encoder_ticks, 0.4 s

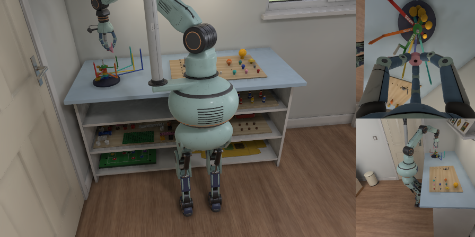R joints -47 45 64 -6 66 56, 423 462 994, 0 0 -100, 99 -11 0, 23, tips 0 -19 146, 17 9 146, -17 10 146. Torso joints 291. Base. Camera -1275 254 1536, 84 -9 -54, -14 -99 -5
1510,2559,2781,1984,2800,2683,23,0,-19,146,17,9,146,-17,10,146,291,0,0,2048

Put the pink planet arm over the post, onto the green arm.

1482,2609,2700,1989,2833,2742,8,0,-8,141,5,1,139,-5,2,139,291,0,0,2048
